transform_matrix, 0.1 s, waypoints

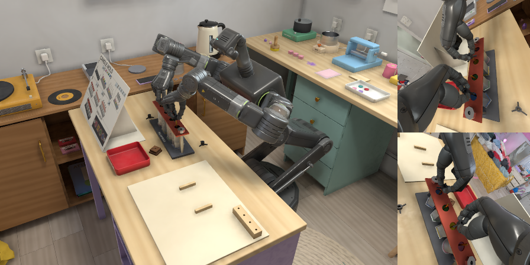R 522 -42 165, 0 0 -100, 84 55 0, 7, tips 15 36 124, 24 57 125, 6 57 125, -10 43 56, -22 42 51. L 530 75 162, 0 0 -100, -44 90 0, 8, tips 15 -34 124, 23 -56 125, 6 -57 125, -10 -43 56, -22 -41 52. Base. Camera 1010 1127 878, -40 -72 -57, -88 48 0
right matrix: -0.545 0.838 0.003 0.522 0.838 0.546 -0.004 -0.042 -0.005 0.001 -1.000 0.165; gripper: 0.007; thumb: 0.015 0.036 0.124; index: 0.024 0.057 0.125; middle: 0.006 0.057 0.125; ring: -0.010 0.043 0.056; little: -0.022 0.042 0.051
left matrix: -0.898 -0.440 0.001 0.530 -0.440 0.898 -0.004 0.075 0.000 -0.004 -1.000 0.162; gripper: 0.008; thumb: 0.015 -0.034 0.124; index: 0.023 -0.056 0.125; middle: 0.006 -0.057 0.125; ring: -0.010 -0.043 0.056; little: -0.022 -0.041 0.052
base: 0.000 0.000 0.000

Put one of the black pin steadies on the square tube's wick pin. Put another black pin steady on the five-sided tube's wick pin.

right matrix: -0.546 0.838 0.004 0.520 0.838 0.546 -0.003 -0.042 -0.005 0.001 -1.000 0.162; gripper: 0.000; thumb: 0.015 0.046 0.121; index: 0.023 0.051 0.123; middle: 0.006 0.052 0.123; ring: -0.010 0.042 0.056; little: -0.021 0.042 0.051
left matrix: -0.902 -0.432 0.000 0.530 -0.432 0.902 0.005 0.076 -0.002 0.005 -1.000 0.159; gripper: 0.000; thumb: 0.016 -0.042 0.122; index: 0.023 -0.052 0.124; middle: 0.006 -0.054 0.123; little: -0.021 -0.040 0.052
base: 0.000 0.000 0.001
